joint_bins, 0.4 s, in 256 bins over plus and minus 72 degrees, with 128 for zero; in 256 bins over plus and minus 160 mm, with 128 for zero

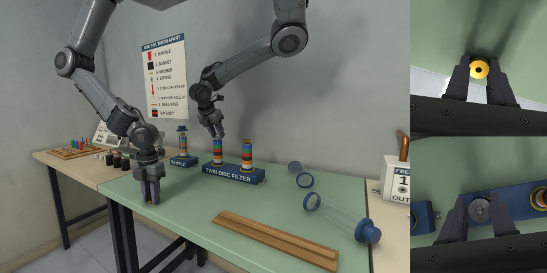R joints 45 -2 -104 81 -51 -73 -26, 341 94 972, 53 -1 -85, 0 -100 0, 33. L joints -23 31 -70 91 20 -53 -114, -7 127 817, 0 0 -100, 17 -99 0, 27. Torso joints 701. Base. Camera -367 -381 1130, 78 60 -19, 60 -80 -4

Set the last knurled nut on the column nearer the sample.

129 127 124 126 132 130 128 124 128 128 128 128 128 128 128 0 128 128 128 128
